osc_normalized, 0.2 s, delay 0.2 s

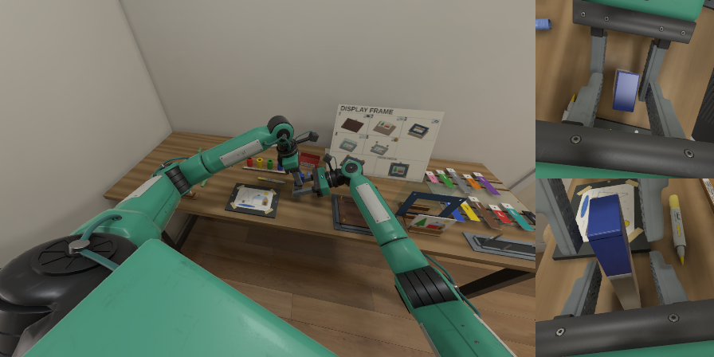R 619 172 58, -35 83 -42, 92 39 -1, 50. L 620 169 116, 15 -35 -92, -92 -38 0, 44. Base. Head 28 44. Camera 129 40 588, 63 34 -70, 47 -88 0

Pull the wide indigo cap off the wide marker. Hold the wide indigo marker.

[-0.003, -0.002, -0.003, 0.000, 0.000, 0.000, 0.83, 0.003, -0.004, -0.004, 0.000, 0.000, 0.000, 0.92, 0.000, 0.000, 0.000, 0.000, 0.000]
